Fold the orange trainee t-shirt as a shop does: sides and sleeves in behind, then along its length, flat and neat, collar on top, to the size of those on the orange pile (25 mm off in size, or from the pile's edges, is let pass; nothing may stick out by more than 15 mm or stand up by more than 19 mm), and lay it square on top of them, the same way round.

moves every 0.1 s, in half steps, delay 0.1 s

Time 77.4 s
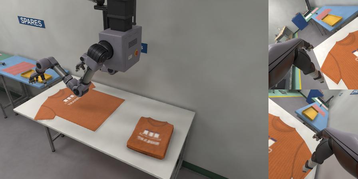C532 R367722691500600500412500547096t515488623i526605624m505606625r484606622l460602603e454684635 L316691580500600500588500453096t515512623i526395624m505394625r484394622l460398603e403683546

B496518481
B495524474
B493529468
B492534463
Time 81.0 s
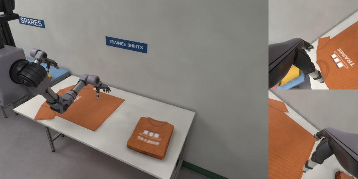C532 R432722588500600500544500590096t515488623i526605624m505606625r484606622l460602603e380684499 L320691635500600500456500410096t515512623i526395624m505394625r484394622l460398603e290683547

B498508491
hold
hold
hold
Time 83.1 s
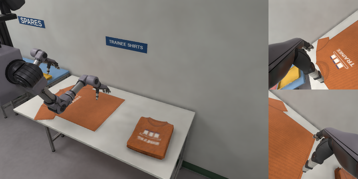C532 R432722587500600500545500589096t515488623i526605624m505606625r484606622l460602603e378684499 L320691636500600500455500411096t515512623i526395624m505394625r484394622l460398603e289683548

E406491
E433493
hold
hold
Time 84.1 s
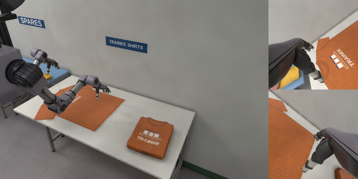C532 R432722587500600500545500589096t515488623i526605624m505606625r484606622l460602603e378684499 L320691636500600500455500411096t515512623i526395624m505394625r484394622l460398603e289683548

R500516475t500505501i499495501m500494500r500495500l501496502 L479536493t500495501i499505501m500506500r501506500l501504502
R498524462t500508501i499492501m500491500r501491500l501494503 L468550487t500492501i499508501m500509500r501509500l501506503
R498526462t500510501i499490500m500490500r501490500l502493503 L467554489t500490501i499510500m500510500r501510500l502507503
R499528461t500511500i499490500m500490500r501489500l501494503 L465560489t500489500i499510500m500511500r501510500l501506503
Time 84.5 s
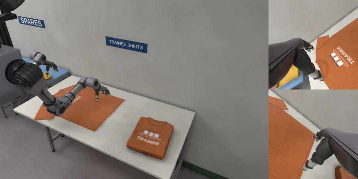C532 R432726581500600500545500589089t515495624i525598626m505599625r485599622l461597606e377687492 L316699634500600500455500411089t515505624i525402626m505401625r485401622l461403606e281686543

R500530459t500511500i499490500m500489500r501490500l501494502 L466564488t500489500i499510500m500511500r501510500l501506502
R499534456t500511500i499490500m500489500r501489500l501494502 L464572487t500489500i499510500m500511500r501511500l501506502
R498536458t500511500i499489500m500489500r501489500l502492502 L464574487t500489500i499511500m500511500r501511500l502508502
R499538461t500501500i500499500m500497500r500495500l502492501 L465574489t500499500i500501500m500503500r501506500l502508501
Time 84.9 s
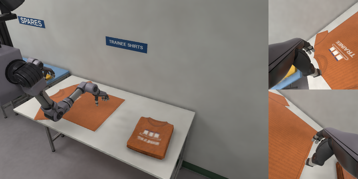C532 R432733572500600500545500589063t515508625i524585626m505586625r486586622l463589609e376690483 L308714632500600500455500411062t515492625i524415626m505415625r486414622l463411609e271690536

R499540461t500508500i500497500m500498500r500495500l502491500 L467574489t500492500i500503500m500502500r500505500l502509500
R499542465t500499500m500499500r500499500l500499500 L469574490t500501500m500501500r500501500l500501500
R500544468t500503500i500495500m500495500r500496500l500499500 L472576489t500497500i500505500m500505500r500503500l500501500
R500544470t500501500i500499500m500499500l501497500 L475574491i500501500m500501500l501503500
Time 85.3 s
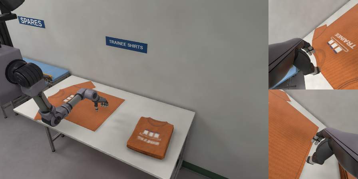C532 R432741564500600500545500589054t515513625i524581626m505582625r486580622l465582609e375692476 L301730629500600500455500411053t515487625i524419626m505419625r486420622l465418609e264691531

R500542475t501514498i500493499m500497499 L479572493t500487498i500506499m500503499r500502500
R498542478500502500500t500501500i500498500m500499500l500499500 L481568494t500499500i500502500m500501500l500501500
R500540484t499500500i500499500m500499500l500499500 L485562494t499500500i500501500m500501500l500501500
R501540487i500501500m500498500 L489560496t500504500i500499500m500501500
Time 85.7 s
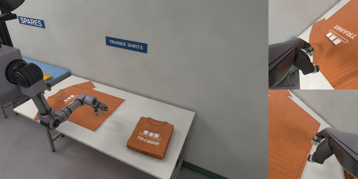C532 R431751559500600500546500589044t516519624i523576625m505579625r486578622l465579609e375693472 L296745628500600500455500411044t515481624i523423625m505422625r486422622l465421609e263691529

R501538489t500499500l500499500 L493556496t500501500m500501500l500501500
R499534493m500499500 L496548500
R498530495 L496542500
R499524497 L497536501
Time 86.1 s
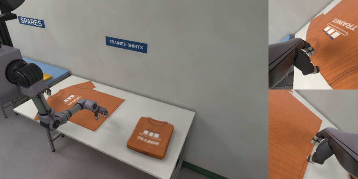C532 R431759557500600500546500589046t515517624i523577625m505577625r486578622l465578609e376693471 L295757627500600500455500411047t515484624i523423625m505422625r486422622l465422609e264691530

R501522498 L498530499500502500500
R500512500 L501516498
hold
L500500500
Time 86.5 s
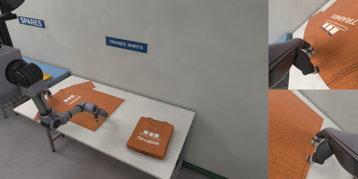C532 R432762557500600500546500589046t515517624i523577625m505578625r486578622l465578609e376693471 L294762627500600500454500411046t515484624i523423625m505422625r486422622l465422609e265691531

hold
E502501
E518506
E548515
E582525
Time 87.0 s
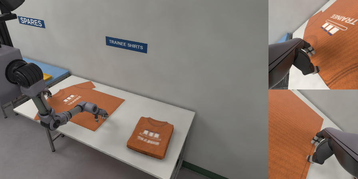C532 R431762557500600500546500589046t515517624i523577625m505578625r486578622l465578609e376693471 L294762627500600500454500411046t515484624i523423625m505422625r486422622l465422609e265691531

E607533
E614535
E599531
E568521
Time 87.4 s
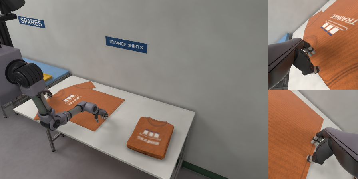C532 R431762557500600500546500589046t515517624i523577625m505578625r486578622l465578609e376693471 L294762627500600500454500411046t515484624i523423625m505422625r486422622l465422609e265691531

hold
hold
hold
hold
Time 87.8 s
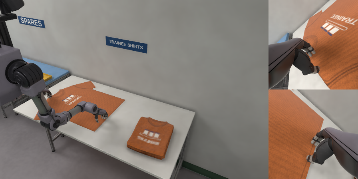C532 R431762557500600500546500589046t515517624i523577625m505578625r486578622l465578609e376693471 L294762627500600500454500411046t515484624i523423625m505422625r486422622l465422609e265691531

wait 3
R500506500 L500506500
R500514500 L500512500
R500516500 L500516500
R500516500 L500516500
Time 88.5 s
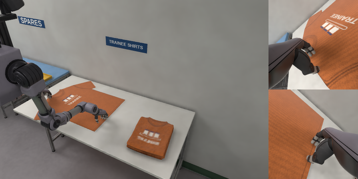C532 R431764557500600500546500589046t515517624i523577625m505578625r486578622l465578609e376693472 L294764627500600500454500411046t515484624i523423625m505422625r486422622l465422609e266691531

R501514502 L500514500
R500512500 L500512500
R500510500 L500510500
R500508500 L500508500
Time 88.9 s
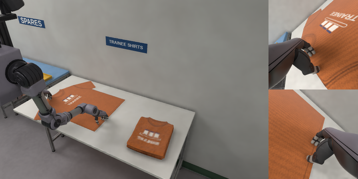C532 R431767557500600500546500589046t515516624i523577625m505577625r486578622l465578609e377693473 L294767627500600500454500411046t515484624i523423625m505423625r486422622l465422609e267691532

R499508498 L500508500
hold
Rt500501500i500501501m500501501 Lt500499500i500499501m500499501
Ri500502501
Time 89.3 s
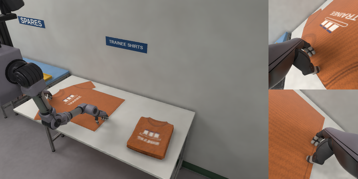C532 R432767557500600500546500589046t515515624i523576625m505576625r486578622l465578609e377693473 L295767628500600500454500411046t515485624i523424625m505424625r486422622l465422609e267691533

R498506496t500502500 Lt500498500
L498506495m500498501
Rm500502501 Li500498500
Ri500503500 Li500498500
hold
Lm500498500
Ri500501500m500500501r500499500l500499500 Li500499500m500499500r500501500l500501500
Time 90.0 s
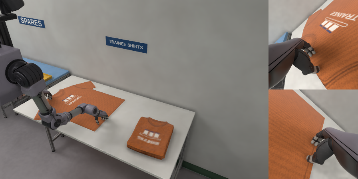C532 R432767557500600501546499589046t515516624i523577626m505577625r487577622l465578609e377693473 L294767628500600501454501411046t515484624i523423625m505423625r486422622l465422609e267691532

Rt500503500i500499500m500499500r500496500l501496500 Lt500497500i500501500m500501500r500504500l501504500
Rt500510499i500495499m500497499r501494500l501494500 Lt501490499i500505500m500503500r501507500l501506500
Rt501516498i499491499m500496499 Lt501483497i499509499m500505499
Rt501517497i499491499m500495499r500496500l501496500 Lt501480496i499511498m500506499r500504500l501504500
Rt501518495i499489498m500493499r500496500l501496500 Lt501482496i499512498m500507499r500504500l501504500
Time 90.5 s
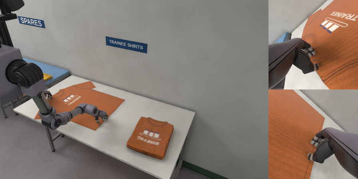C532 R432767557500600501546499589027t516530623i523570625m505573624r487571622l467572609e377693473 L295767628500600500454501411025t516469622i523430625m505428624r487429622l467428609e267691532

Rt500509498i499493499r500495500l501495500 L498506496t500493499i499507499r500505500l501505500
R498506496t500500501i500497500r500495500l501495500 L498506496t500502501i500503500r501506500l501505500
R498506496t500494503m500498501r500495500l501495500 Lt499507503i500500501m500502501r501506500l501505500
Rt500493502i500501501r500496500 Lt499507502i500499501l501504500
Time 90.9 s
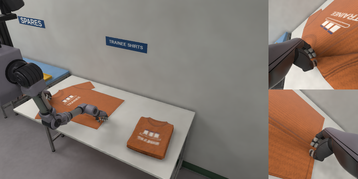C532 R432767557500600501546499589015t516536622i522564624m505567624r488566622l468566609e377693473 L295767628500600500454501411015t516464622i522436624m505433624r488435622l468434609e267691532

R498508495t499494502r500496500l501497500 L498508495t499506502r500503500
Lm500501501r500502500l501503500
Rt499496501m500500501 Lt500503501
Rt499496501i500502501m500501501r500501500l500501500 Lt500504501i500497501m500499501r500499500l500499500
Rt499493501i500505501m500503501r500505500l499505500 Lt500506501i500495501m500497501r500495500l499495500
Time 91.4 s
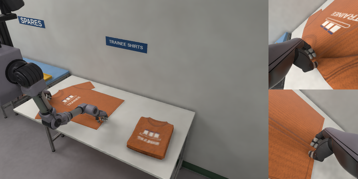C532 R432767557500600501546499589018t516532623i522564624m505566624r488562622l469563609e377693473 L295767628500600501454501411018t515468623i522436624m505435625r488438622l469438609e267691533

Rt499491501i501506501m500505501r499509500l498508500 Lt500509501i501493501m500495501r499491500l498492500
R497508493i501507501m500506501r499508500l498508500 L497508493i501493501m500494501r499492500l498492500
Rt500492501i501506501 Lt500508501i501493501m500494501
Rt500493501i500505501m500504501 L499508494t500506501m500495501r500498500
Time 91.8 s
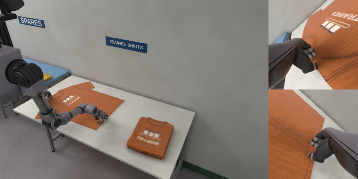C532 R432767557500600501546499589029t515525624i522569625m505570625r487571622l467572609e377693473 L295767628500600500454501411029t515475624i522431625m505431625r487429622l467429609e267691532

R498508495i500505501m500504501 Lt500506501i500495501m500496501
Rt500497501i500502501m500502501r500499500l500499500 Lt500502501i500497501m500498501r500501500l500501500
Rt500503500i500499500m500499500r500496500l501496500 L498508495t500498500i500501500m500499500r500503500l501503500
R498508495t501511498i500494499m500497499r501494500l501494500 Lt500490498i500504499m500502499r500505500l501505500
Rt501519496i499491498m500495499 L498506495t501483496i499508498m500504499
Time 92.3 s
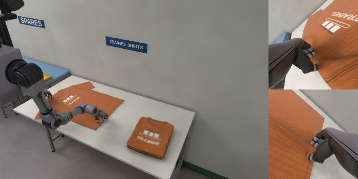C532 R432767557500600501546499589033t515523624i523570626m505571625r487569622l467570609e377693473 L295767628500600500454500411033t515477625i523429625m505429625r487431622l467430609e267691532

R498506495t502519495i499490498m500495499r500497500l501496500 L498506495t502482495i499509498m500505499r500503500
Rt502519494i499489497m500494499r500497500l501497500 Lt502478492i499512497m500507498r500502500l500502500
R498506495t501511496m500495499r500496500l501496500 L498506496t501485495m500506499r500503500l501503500
R498506496t500502500i500496499m500497500 Lt500494499i500505499r500503500l501503500
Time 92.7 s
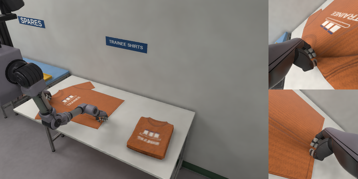C532 R432767557500600501546499589006t516542620i522562624m505564624r488564622l468565609e377693473 L295768627500600500454500411002t517455618i522440623m505435623r488435622l468434609e267691532

R498508496t500498502i500497500m500499501r500497500l501497500 L498506496t500502502i500502500m500502501r500503500l501503500
Rt500495502i500499500m500500501r500497500 Lt499505503i500501501m500501501r500503500l501503500
Rt500495502i500500501l501498500 L498508496t499507503i500499501r500503500l501503500
Rt499496501r500497500l500498500 Lt499507503r500503500l501503500
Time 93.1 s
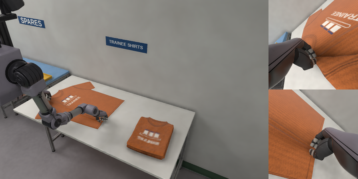C532 R432767557500600501546499589008t516538622i522560624m505562624r488560622l469561609e377693473 L295768628500600500454501411003t516457621i522441623m505438624r488439622l469438609e267691533

Rt499496501m500501501 Lt500506502r500503500
Rt499496501i500502501r500500499 Lt500505501i500497501m500499501r500501500
Rt499494502i500503501m500502501r500505500l499504500 Lt500506502i500497502r500498500l500498500
Rm500501501 Lt499507502i500496502m500499502r500496500l499496500
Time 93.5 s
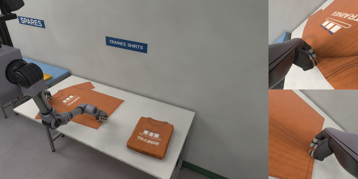C532 R432767557500600501546499589012t515535623i522560624m505562624r488560621l469560609e377693473 L295768628500600501454501411008t516463623i522441624m505438624r488441622l469440609e267691533

R497508493m500502501r500501500l500502500 Lt499505502i500495502m500498502r500498500l500498500
Rt500498501i500502501m500501501l500499500 L497508493t499503501i500498501m500501501
Rt501509498i500496499m500499500r500495500l501496500 L497508493t500495499i500501500m500499500r500504500l501504500
Rt502518493i499491497m500496498 Lt501486495i500506498m500502499r500504500l501504500
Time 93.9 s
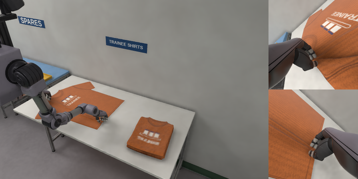C532 R432767557500600501546499589012t515535624i522561625m505562625r488560622l469562609e377693473 L295767628500600501454501411010t515465624i522440624m505439625r488439622l469438609e267691532

R498508495t503523491i499488496m500494498l501497500 L498508495t502481493i499508497m500504498r500504500
Rt503522490i499487495m500494498 L498506495t503478490i499511496m500506498
Lt503480490i499511496
Rt503522489i499486495m500495498r500499500l500499500 L498506495t503480490l500501500
R498508495m500494498l500499500 L498508495t503480490m500505498
Rr500498500l500499500 Lt503480490i499513495m500506498r500501500l500501500
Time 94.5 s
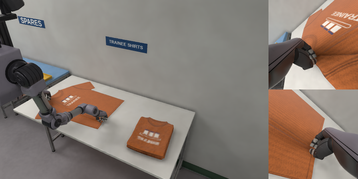C532 R432767557500600501546499589003t515541622i522559624m505559624r488556622l470558609e377693473 L295767628500600500454501411000t516457621i521442624m505441624r488443622l470442609e267691532

Rt503522489l500499500 Ll500501500
Ri499485495m500494498l500499500 Lt503479490r500502500
Rt503523489
hold
Rm500494498r500499500l500499500 Lm500506498
Rm500493498
L498506496l500501500
Ri499485495
R498506495i499484494
Rt503524488r500499500l500499500
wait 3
R498498495 L498498495
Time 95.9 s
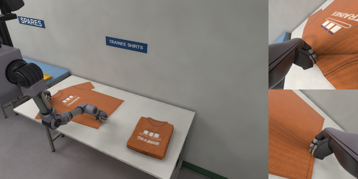C532 R432767557500600501546499589003t515541622i522559625m505558624r489554622l470555609e377693473 L295767628500600500454500411000t516456621i521442624m505441624r488444622l470444609e267691533

R498490495500500500500 L498490496500500500500
R498482496502500499500 L499482498502498499500i499514495m500507498
R501474502t504524489m500493497 L501474502504498498500
R502472504502500499500 L502470504504500498500t503479490r500501499
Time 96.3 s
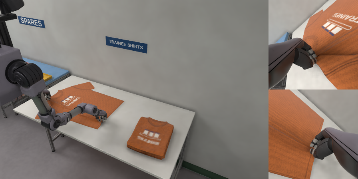C532 R432763557501600502546498589002t514542622i522559625m505559625r489554622l470555609e376693471 L295764627501600502455502411000t516456622i521442624m505441624r488444622l470444609e266691530

R502470504504500498500 L502470505504500498500t503478489i499515494r500502499l500501500
R502468505t504523489i499482493r500499500l500499500 L501468506504500498500m500507497
R505466507503500497500m500492496 L502466505504500498500r500501500
R507464510 L504464509504500498500
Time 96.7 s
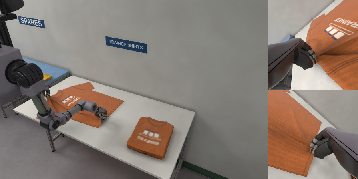C532 R432756558502600504546495589000t514544622i522560626m505559625r489554622l470555609e375693470 L295757628502600504455505411000t516456622i521442624m505441625r489446621l470445609e264691529

R506464508504500498500 L505462511504500498500
R507460512505500498500 L506460513504500498500
R507460512505500498500 L506460513504500498500
R507460516 L507460516505500496500
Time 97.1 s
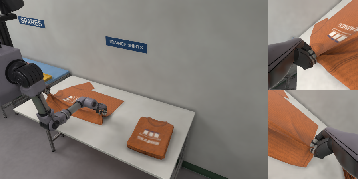C532 R434748560504600507546492588000t514545621i522560626m505559625r489553622l470554609e375693470 L296748631503600507455508411000t516456622i521442624m505441625r489446621l470445609e262691529

R510458518504498498500m500491496 L508458518505500496500
R511458521505498498500 L510458522505500498500
R513460520505500498500 L510458524
R513458525505500498500 L511458526504500498500
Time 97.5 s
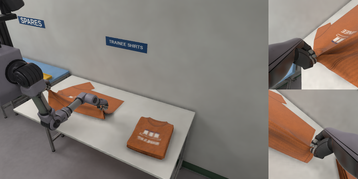C532 R436739565505599511545488588000t514545621i522560626m505559625r489553622l470554609e376693473 L298739636505599511455512411000t516456622i521442624m505441625r489446621l470445609e262690532

R514456527505500498500 L512456527505500498500
R514458527504500498500 L514458527505500498500
R515458530505500498500 L515458529505500498500
R516458532505500496500 L516458532505500498500
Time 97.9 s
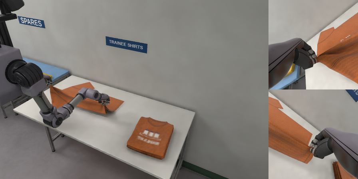C532 R439730571507599514545484588000t514545621i522560626m505559625r489553622l470554609e379692477 L301730642507599515455516412000t516456622i521442624m505441625r489446621l470445609e264689536

R517460534505500496500 L515460535505500498500
R517462534504500498500 L516460537505500498500
R520460535505500498500 L518460536505500498500
R521462537505500498500 L519462538
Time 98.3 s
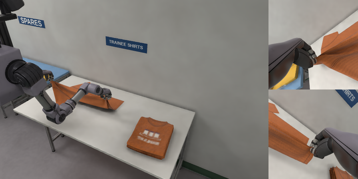C532 R443721579509598518544480587000t514545621i522560626m505559625r489553622l470554609e382690484 L305721650509598518456520413000t516456622i521442624m505441625r489446621l470445609e268687543

R521464537504500498500 L519464538504500498500
R519466538504500498500 L519464538505500498500
R519466538505500498500 L519466538505500498500
R519468538505500498500 L518470536504500498500
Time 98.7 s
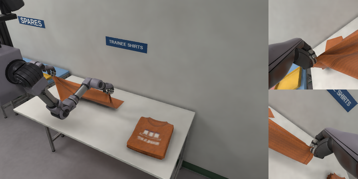C532 R447714587511597521544477587000t514545621i522560626m505559625r489553622l470554609e386686491 L309713658510597521456524413000t516456622i521442624m505441625r489446621l470445609e272684550

R521470537 L518472536504500498500
R520472535504500498500 L518472536504500498500
R517474534504500498500 L518472536504500498500
R515478530504500498500 L516476532504500498500
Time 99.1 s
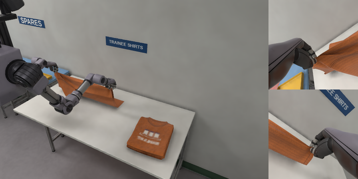C532 R452707595512597523544474586000t514545621i522560626m505559625r489553622l470554609e390682498 L313707666512596524456526414000t516456622i521442625m505441625r489446621l470445609e277679557

R515478529504500498500 L513480529504500498500
R514482527 L511482526504500498500
R512484523502500499500 L510484524
R508490514 L506490515502500499500
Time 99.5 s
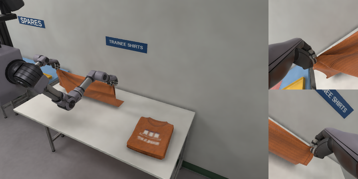C532 R455703601513596525544472586000t514545621i522560626m505560625r489553622l470554609e393679503 L316703672513596526456529415000t516456622i521442625m505441625r489446621l470445609e281675561

L502496504
L499500498
L500500500
hold
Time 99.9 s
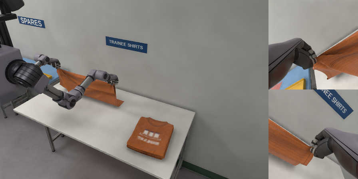C532 R455703601513596525544472586000t514545621i522560626m505560625r489553622l470554609e393678504 L317703672513596526456529415000t516456622i521442625m505441625r489446621l470445609e281675562

hold
hold
hold
hold
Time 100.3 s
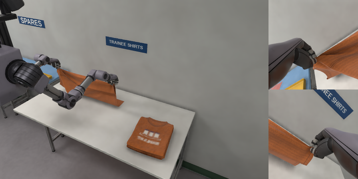C532 R455703601513596525544472585000t514545621i522560626m505560625r489553622l470554609e393678503 L317703672513596526456529415000t516456622i521442625m505441625r489446621l470445609e281675562

hold
hold
hold
hold
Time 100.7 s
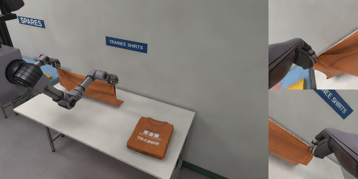C532 R455703601513596525544472585000t514545621i522560626m505560625r489553622l470554609e393678503 L317703672513596526456529415000t516456622i521442625m505441625r489446621l470445609e281675562

hold
hold
hold
hold
hold
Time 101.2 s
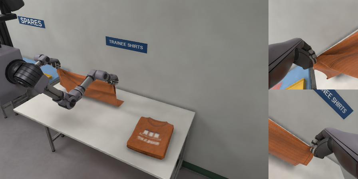C532 R455703601513596525544472585000t514545621i522560626m505560625r489553622l470554609e393678503 L317703672513596526456529415000t516456622i521442625m505441625r489446621l470445609e281675562

hold
hold
hold
R497506493501500497500 L497506493
R494512485503502497500 L493514488501500497500
